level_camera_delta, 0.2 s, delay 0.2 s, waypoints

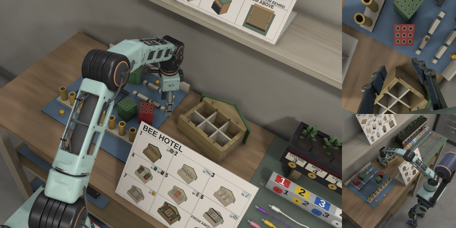R 83 1057 903, 3 100 1, -19 -1 98, 68. Base. Camera 1201, 7 78 63, 100 -9 0

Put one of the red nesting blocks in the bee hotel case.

R431517519499529503500 B500500500
